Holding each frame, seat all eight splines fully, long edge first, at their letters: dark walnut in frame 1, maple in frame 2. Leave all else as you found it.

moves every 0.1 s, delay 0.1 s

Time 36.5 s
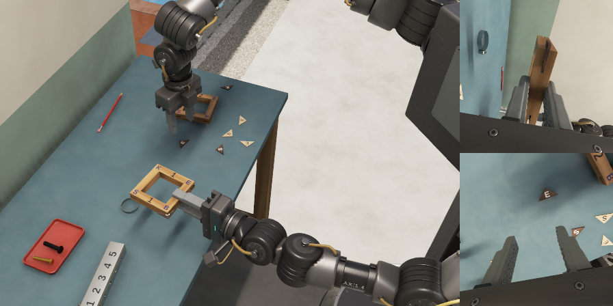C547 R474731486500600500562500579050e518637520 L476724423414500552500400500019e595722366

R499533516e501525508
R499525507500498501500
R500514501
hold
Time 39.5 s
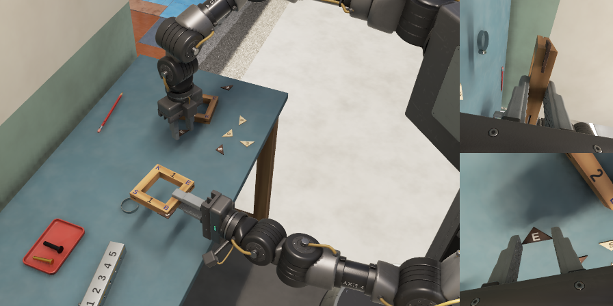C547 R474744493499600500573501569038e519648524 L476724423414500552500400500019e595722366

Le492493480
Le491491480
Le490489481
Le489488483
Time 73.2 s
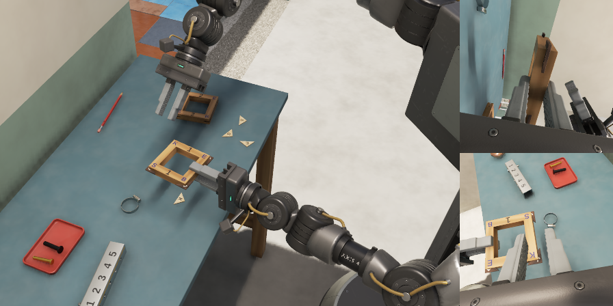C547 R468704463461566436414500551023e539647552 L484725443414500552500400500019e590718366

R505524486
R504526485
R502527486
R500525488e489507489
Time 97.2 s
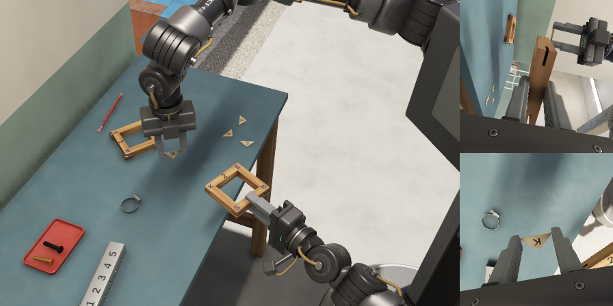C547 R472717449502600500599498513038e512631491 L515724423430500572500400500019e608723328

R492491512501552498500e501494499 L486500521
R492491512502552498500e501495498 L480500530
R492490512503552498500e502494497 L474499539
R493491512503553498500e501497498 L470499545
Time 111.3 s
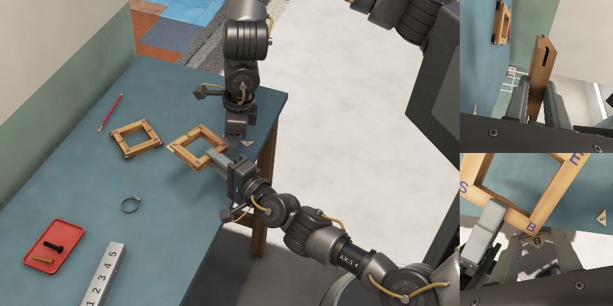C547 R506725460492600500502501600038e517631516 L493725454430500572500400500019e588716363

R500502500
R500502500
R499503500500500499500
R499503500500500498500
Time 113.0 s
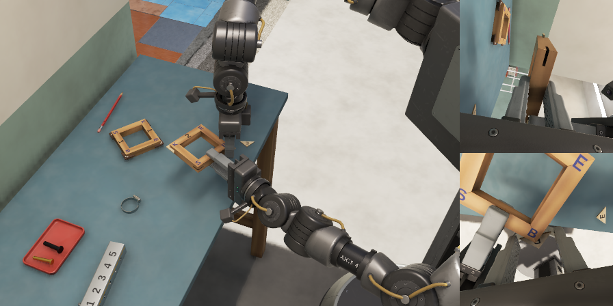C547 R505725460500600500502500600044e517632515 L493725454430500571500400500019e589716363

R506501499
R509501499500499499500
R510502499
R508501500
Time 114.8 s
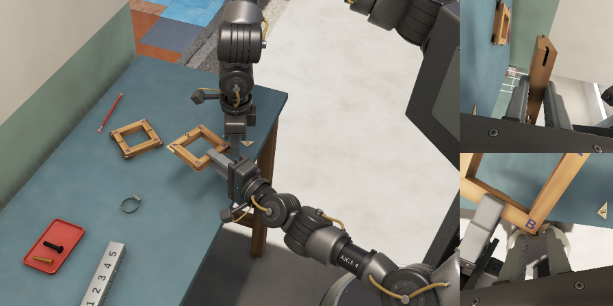C547 R508726460500600500501500600023e517633515 L493725454430500571500400500019e589716363

R496500500
hold
hold
hold
R504500500
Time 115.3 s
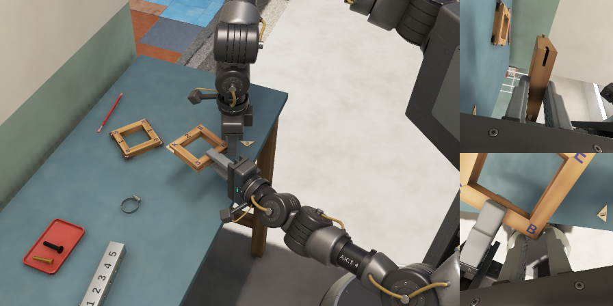C547 R506726460501600500501500600024e517633515 L493725454430500571500400500019e589716363

R509498501500500501526
R516494504500502501500e504493506
R519488510500505500500
R511480524500512499500
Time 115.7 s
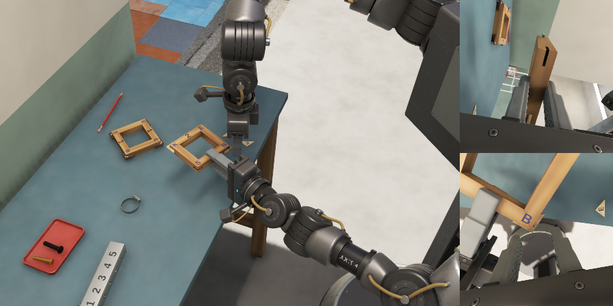C547 R510725461499600499503501600045e518632516 L493725454430500571500400500019e589716363

R500475538500518500500
R491484549500523500500
R490500553500525500500
R489518550501524499500
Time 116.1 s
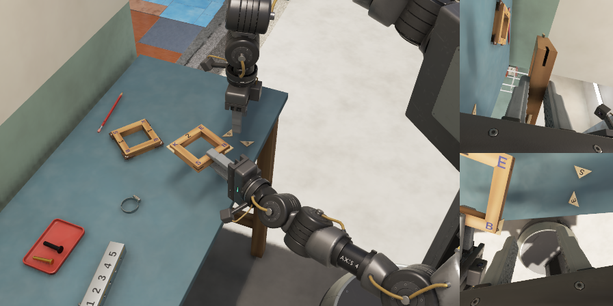C547 R510718476500600499527501596050e525629530 L493725454430500571500400500019e589716362

R489529546501522500500e517520530
R491536542501520500500e515521525
R492539541501519500500e514521522
R494540534500516500500e510521514
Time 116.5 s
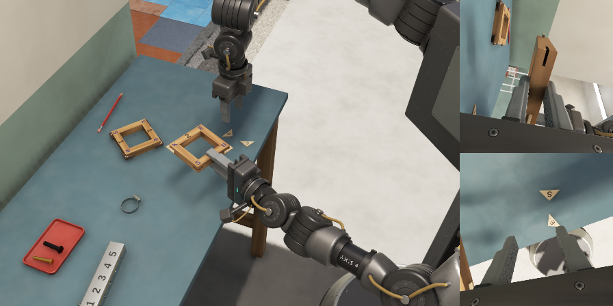C547 R506729494500600500555500584050e532637543 L493725454430500571500400500019e589716363

R495540526500512501500e507523510
R497533514500507501500e503522505
R498524506
R500513501
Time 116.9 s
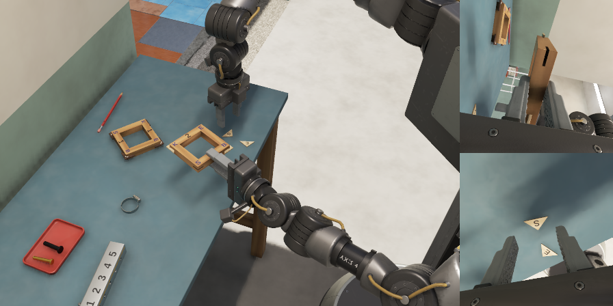C547 R504744503500600500566500575050e535646547 L493725454430500571500400500019e589717362

hold
hold
R500499500
hold
R500504500
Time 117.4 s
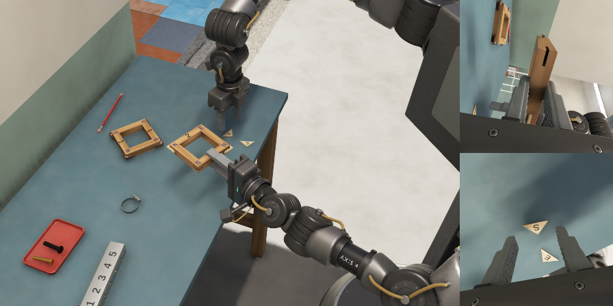C547 R504746503500600500566500575050e534647547 L493725454430500571500400500019e589716362

R500512500500501500500
R500519500
R500522500
R500520499
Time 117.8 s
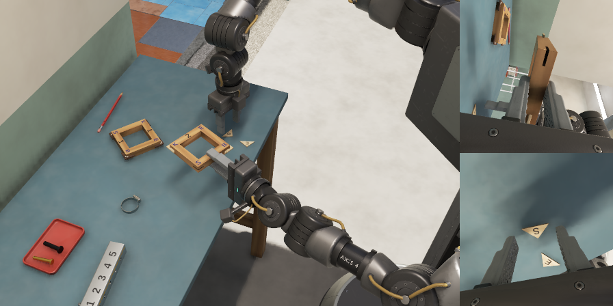C547 R504750504500600500567500574050e534649546 L493725454430500571500400500019e589716363

R500515499
R500508499
hold
hold
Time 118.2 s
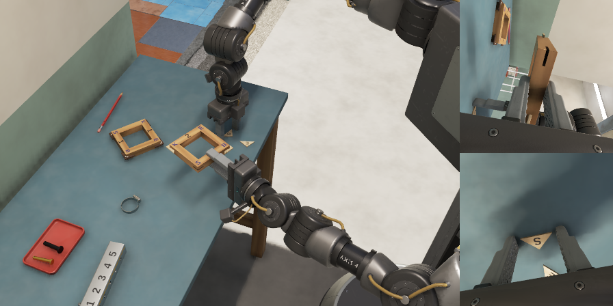C547 R504756503500600500567500574050e532652545 L493725454430500571500400500019e589716362

hold
R501502500500500500460
R501502500500500500460
R501502500500500500460
R500502500500500500460
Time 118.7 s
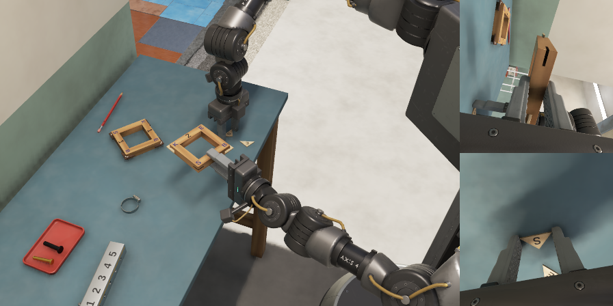C547 R504756503500600500567500575039e532652545 L493725454430500571500400500019e589716363

hold
hold
R500497500500502500500
R500488500500504500500
R499474498500508500500
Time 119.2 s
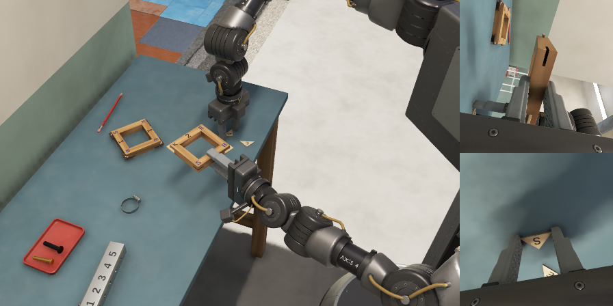C547 R504755503500600500568500573038e532652545 L493725454430500571500400500019e589716363

R499461496500511500500
R498453489501512500500
R496450482501511500500
R493450473501509500500
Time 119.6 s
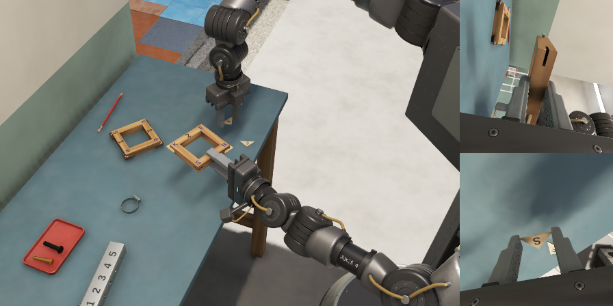C547 R503740501499600500577500563038e534647547 L493725454430500571500400500019e589716363

R492452468501507499500e484468476
R491455464502507499500e480458465
R490459461502508500500e481458462
R489465456502510500500e481462456
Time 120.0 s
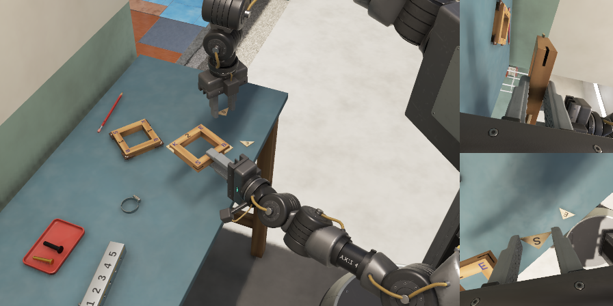C547 R500722489500600502584499555038e529635539 L493725454430500571500400500019e589716363

R487472452502513500500e481468452
R486482449502516500500
R486491446502518501500
R486498445502519501500
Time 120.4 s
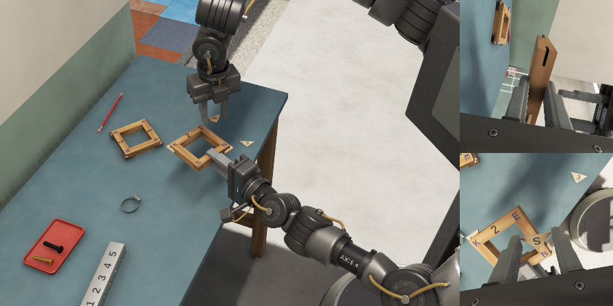C547 R495712470500600505593498538038e522623520 L493725454430500571500400500019e589716363

R486502444501520501500e485495440
R487505446501520501500e489495440
R486507447501520502500e492499441
R489513459501516502500e493510454
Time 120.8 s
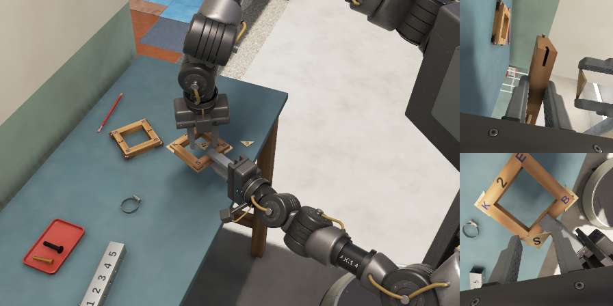C547 R490713448501600507599498512038e515621497 L493725454430500571500400500019e589716363

R493522476501510501500
R497526494500504501500
R499524503
R500516504
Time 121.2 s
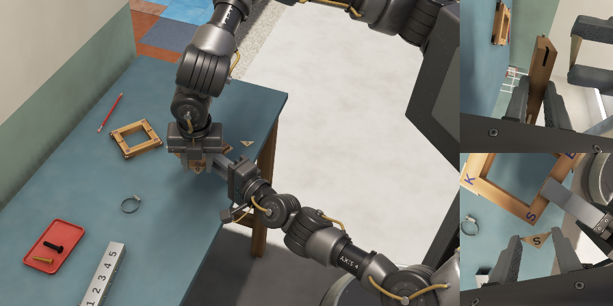C547 R487721439500600508600500499038e513626483 L493725454430500571500400500019e589716362

R501507502500500500500
hold
hold
hold
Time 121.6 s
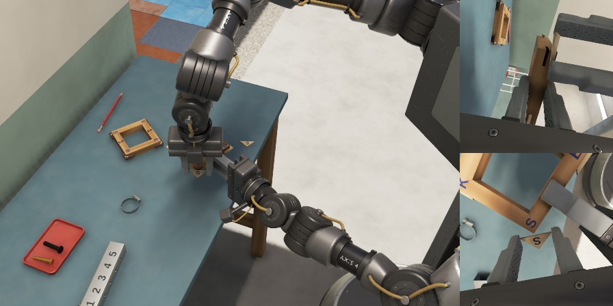C547 R487724440500600508600500499038e512629484 L493725454430500571500400500019e589716362

R500500502
R500501504
hold
R500501502
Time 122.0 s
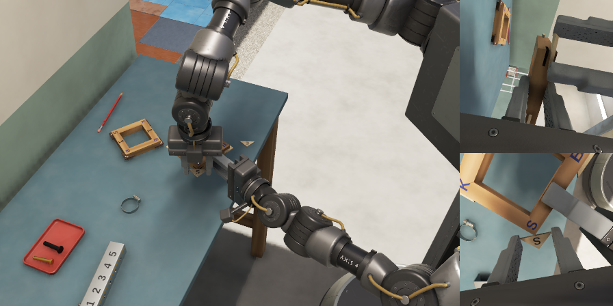C547 R487724441500600508600500499038e512629485 L493725454430500571500400500019e589716362

R500501501
R500502501
hold
R500502500
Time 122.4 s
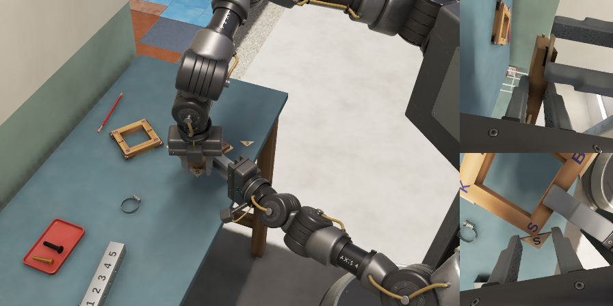C547 R487725442500600508600500499038e512629485 L493725454430500571500400500019e589716363

R500503500499500500500
R500503501498500500500
R500501502496500500500
R501499502495500500500
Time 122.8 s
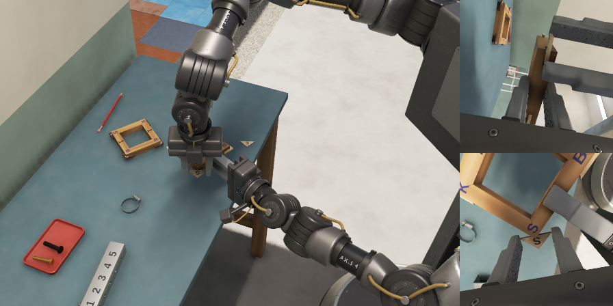C547 R487726442500600506600500499038e512630486 L493725454430500572499400500019e589716363

R501499503496500500500
R501499503497500500500
hold
hold
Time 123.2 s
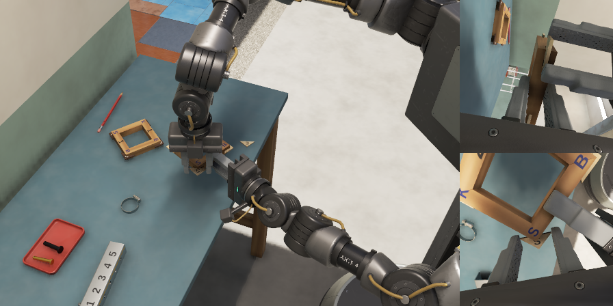C547 R487725443500600501600500499038e512630491 L493725454430500571500400500019e589716363

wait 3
R500499499499500500510
R500499499499500500506
hold
hold
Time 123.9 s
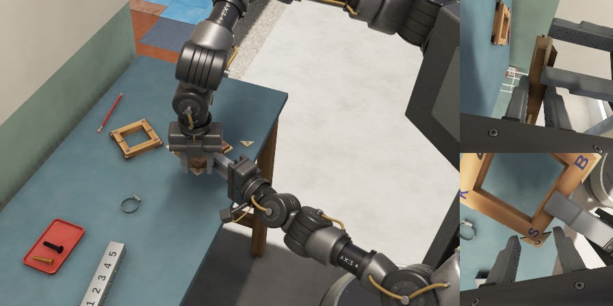C547 R487725442500600500600500499044e512630492 L493725454430500571500400500019e589716362

R500500499
R500501496
R500502492
R500503490
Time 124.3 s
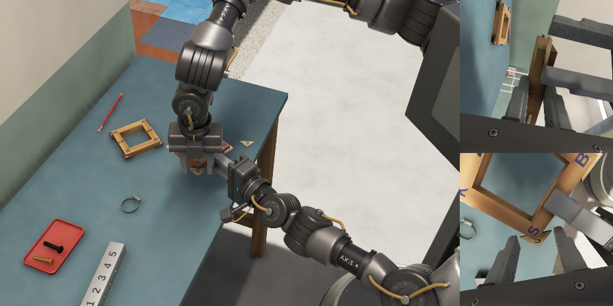C547 R487725442500600500600500499044e512631492 L493725454430500571500400500019e589716362

R500502490
R500501493
hold
hold
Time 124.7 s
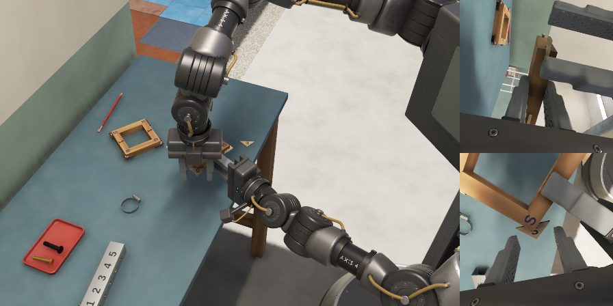C547 R487726438500600500600500499044e512631488 L493725454430500571500400500019e589716362

R501499500500500500479
hold
R500500500
R500500500
R500500501
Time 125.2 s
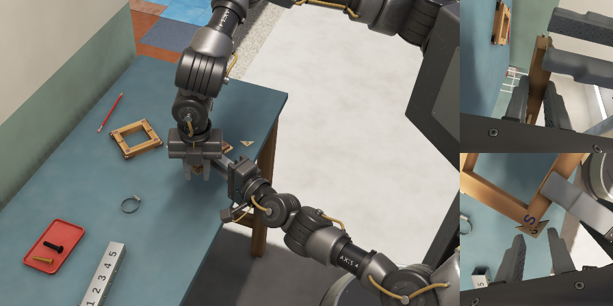C547 R487726438500600500600500499023e512631488 L493725454430500571500400500019e589716362

R500500502
R500500504
R501500506
R501499506
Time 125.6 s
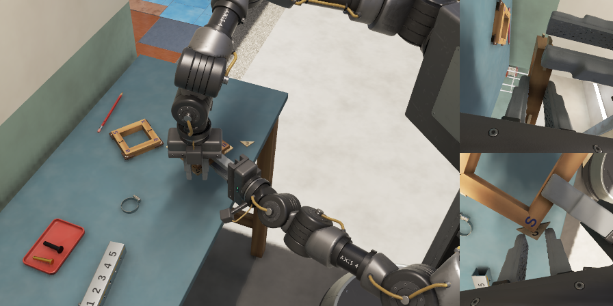C547 R487726439500600500600500499024e512632489 L493725454430500571500400500019e589716362

R500499505
R500499503
R500500502
hold
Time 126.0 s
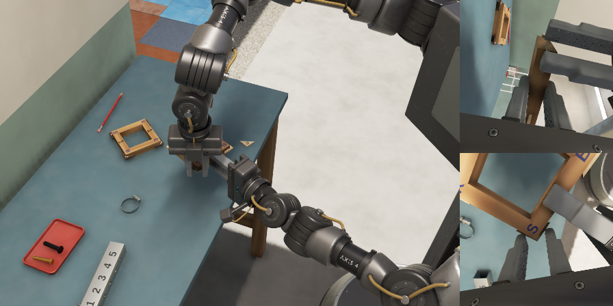C547 R487726441500600500600500499023e512631491 L493725454430500571500400500019e589716362

hold
R500498496
R500495493500500500526
R500483491
R501471495e505478499
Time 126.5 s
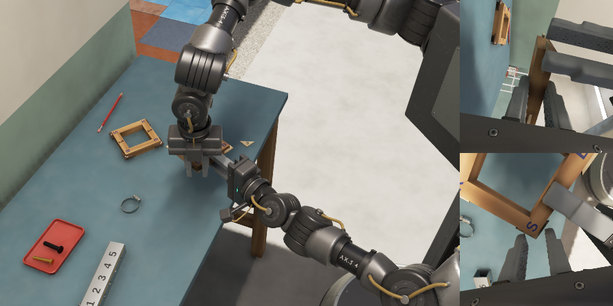C547 R487725440500600500600500499026e512631490 L493725454430500571500400500019e588716362

R506460504
R511459516
R519473532500501500500
R524491546
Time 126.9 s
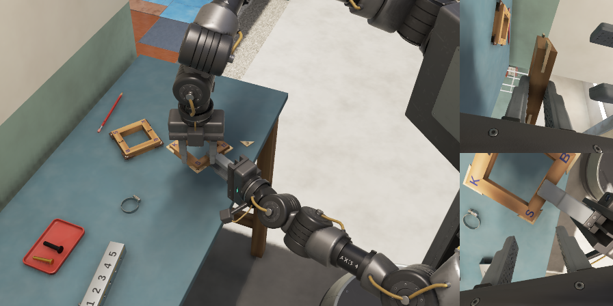C547 R489712441500600500600500499050e515622493 L493725454430500571500400500019e589716363

R527503553
R527504553
R529504553500501500500e520503554
R530504553
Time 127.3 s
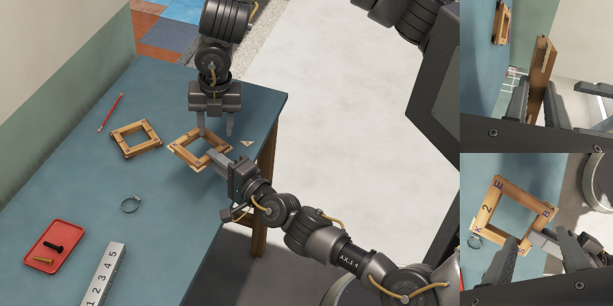C547 R498710460500600499600500498050e519622514 L493725454430500571500400500019e589716363

R529504552
R528506552501501499500
R525513549
R522522543
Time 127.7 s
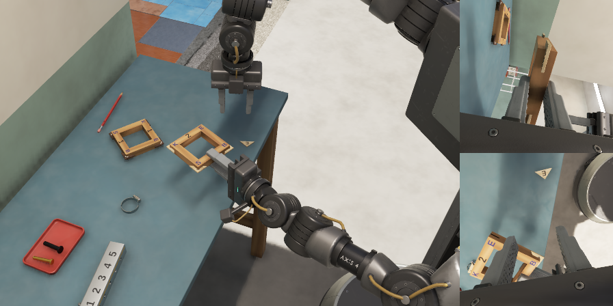C547 R509712481500600499600500497050e529625535 L493725454430500571500400500019e589716362

R517531531
R511537518
R505540509e499517503
R501540503
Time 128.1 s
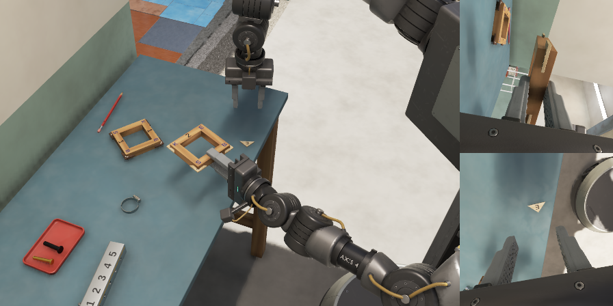C547 R516723494500600500600500497050e536635547 L493725454430500571500400500019e589716363

R500539500e493519497
R501538500e494528497
R501532500e496526498
R501525500
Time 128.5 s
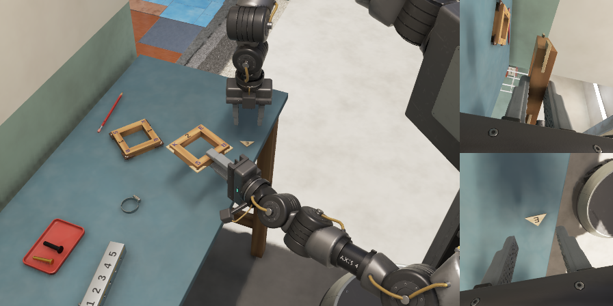C547 R516739495501600500600499497050e533643546 L493724454430500571500400500019e589716363

R500514499
hold
hold
hold
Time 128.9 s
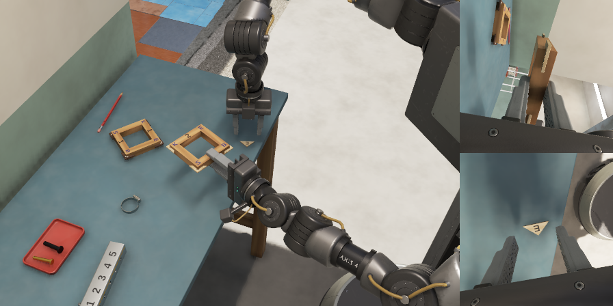C547 R516746495500600500600500497050e533647545 L493725454430500571500400500019e589716363

hold
R500508500
R500516500
R500522500500501500500
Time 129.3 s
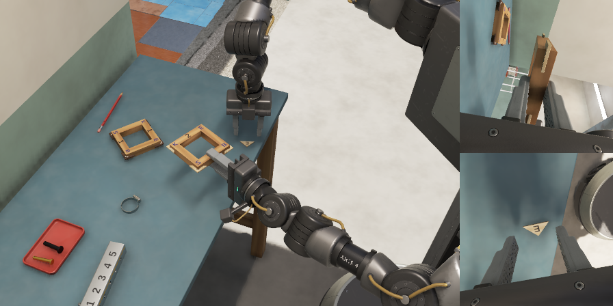C547 R517748495500600500600500496050e533648545 L493725454430500571500400500019e589716362

R500521499
R500517500e499512498
R500512500e501512501
hold
